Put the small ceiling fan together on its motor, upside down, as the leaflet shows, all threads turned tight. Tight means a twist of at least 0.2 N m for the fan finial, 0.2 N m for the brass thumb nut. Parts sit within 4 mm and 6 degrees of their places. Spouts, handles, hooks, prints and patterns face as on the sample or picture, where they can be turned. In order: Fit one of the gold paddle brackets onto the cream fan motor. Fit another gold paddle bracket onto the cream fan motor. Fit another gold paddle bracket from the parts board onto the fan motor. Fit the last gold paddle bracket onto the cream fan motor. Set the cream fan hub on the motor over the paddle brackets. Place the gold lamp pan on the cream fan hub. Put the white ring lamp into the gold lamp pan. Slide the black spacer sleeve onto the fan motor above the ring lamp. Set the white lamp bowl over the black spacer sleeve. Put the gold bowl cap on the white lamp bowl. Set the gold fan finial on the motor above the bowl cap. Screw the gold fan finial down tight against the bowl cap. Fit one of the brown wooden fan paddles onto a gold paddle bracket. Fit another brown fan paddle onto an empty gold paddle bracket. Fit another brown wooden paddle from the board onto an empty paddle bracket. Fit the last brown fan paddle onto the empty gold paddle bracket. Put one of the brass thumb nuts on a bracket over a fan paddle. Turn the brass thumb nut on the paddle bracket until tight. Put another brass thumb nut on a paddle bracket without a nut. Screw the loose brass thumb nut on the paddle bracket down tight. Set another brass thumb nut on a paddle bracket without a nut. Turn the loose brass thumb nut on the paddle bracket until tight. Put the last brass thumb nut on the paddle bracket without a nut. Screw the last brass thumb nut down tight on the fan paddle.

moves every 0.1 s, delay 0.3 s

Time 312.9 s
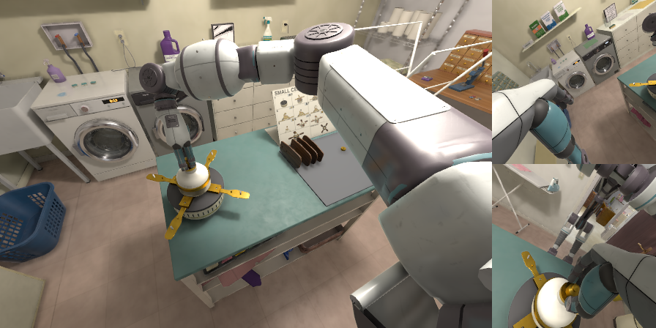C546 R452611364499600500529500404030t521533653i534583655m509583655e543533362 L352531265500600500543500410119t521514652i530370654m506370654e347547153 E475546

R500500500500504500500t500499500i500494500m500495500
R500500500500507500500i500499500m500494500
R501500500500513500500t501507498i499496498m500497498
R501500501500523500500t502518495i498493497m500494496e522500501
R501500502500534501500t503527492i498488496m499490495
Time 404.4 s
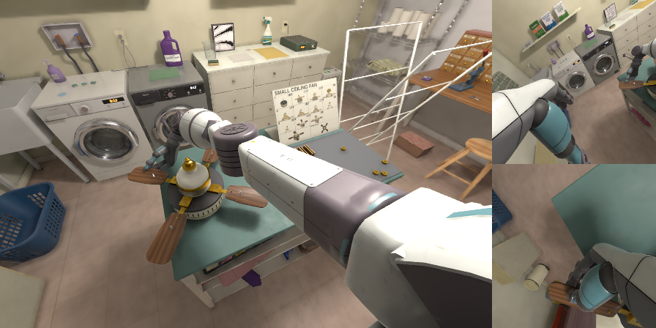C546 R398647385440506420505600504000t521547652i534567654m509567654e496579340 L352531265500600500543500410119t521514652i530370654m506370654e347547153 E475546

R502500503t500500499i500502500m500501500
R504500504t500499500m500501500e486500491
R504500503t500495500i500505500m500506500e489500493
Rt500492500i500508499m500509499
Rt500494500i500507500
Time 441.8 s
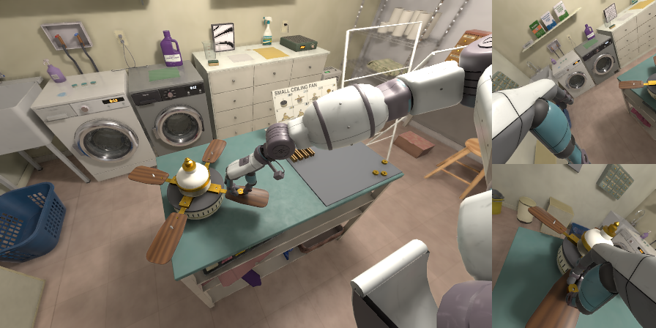C546 R497640352500600500401500513013t522541653i534576655m508574654e622532340 L352531265500600500543500410119t521514652i530370654m506370654e347547153 E475546

R499500499500536501500
R499500499500540501500e486520508
R499500499501546500500
R499500499501551499500e459518526
R498500500500554499500
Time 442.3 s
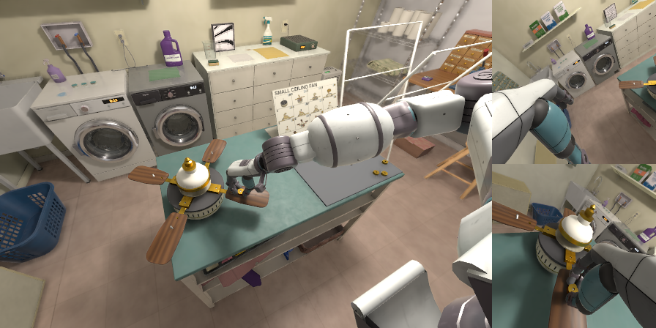C546 R498639352500600501417500555013t522541653i535575654m509574654e627545337 L352531265500600500543500410119t521514652i530370654m506370654e347547153 E475546

R498500500500554499500e441519530
R498500500500554498500e436516528
R498499500500553498500
R498499500500548497500e448519517
R499500500500540497500e455506515
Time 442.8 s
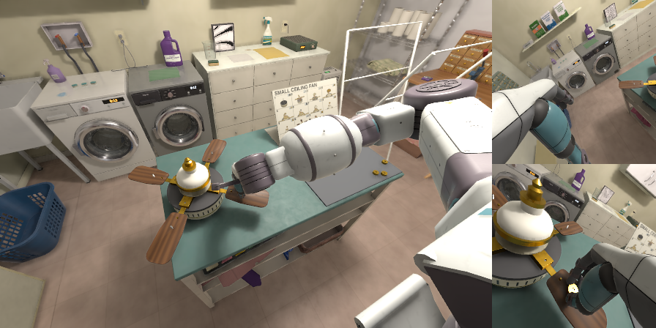C546 R497640352498600500496500600013t521541653i534575654m509574654e608555348 L352531265500600500543500410119t521514652i530370654m506370654e347547153 E475546

R499499500500529498500e465490513
R499499500500519498500e475484509
R499499500499510498500
hold
hold
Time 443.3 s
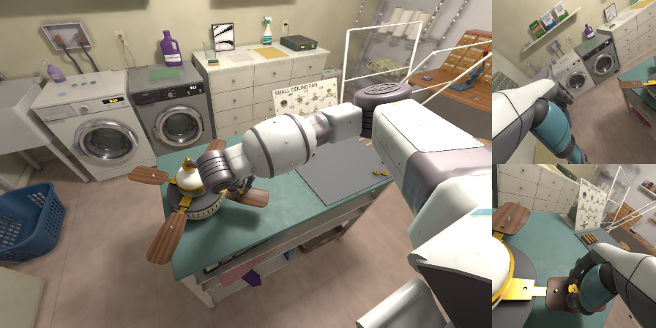C546 R497640352499600501566500575013t521541653i534574654m509574654e586560356 L353531265500600500543500410119t521514652i530370654m506370654e347547152 E475546

hold
Rt504523493i497489497m499490496
Rt502513497i498494499m500494498
R500500501500499500500t500501500i500499500m500499500
R500500501500498500500t500499500i501500500m501500500
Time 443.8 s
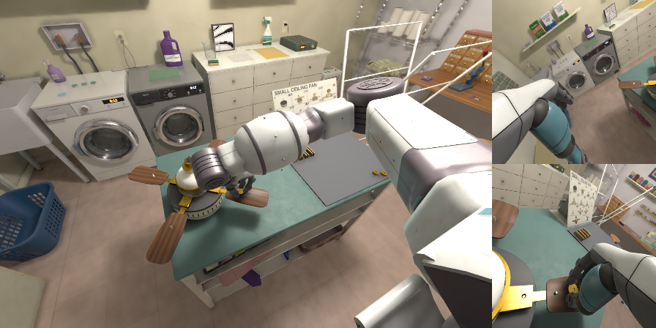C546 R496640352500600500572500569013t521541653i534574654m509574654e582558357 L352531265500600500543500410119t521514652i530370654m506370654e347547153 E475546

R500500500500497500500i500500499m500501499
R499500500500495500500t500500499i500501499
R499500500499491499500t500500499i500501499m500501499e503493501
R500500500499483499500t500496499i500505500m500504500
R500499499500472500500t500494500i500506500m500508500e519484497
